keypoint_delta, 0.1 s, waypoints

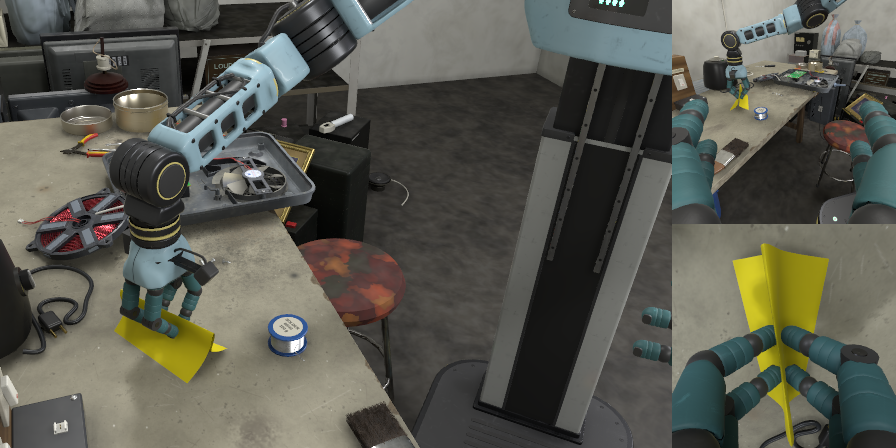R -191 593 691, 0 100 -1, -53 0 -85, 0, tips 19 -10 129, 19 6 128, -19 7 129, -19 -8 128. L 349 393 522, -79 7 61, 61 0 79, 112, tips 19 66 131, 19 -66 131, -19 -66 131, -19 66 131. Camera 1353, 3 53 85, 100 -6 0

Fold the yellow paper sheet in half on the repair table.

R500482498500500504500500504t500522487i500469477m500467476r500532477 L500500500501501500501501500
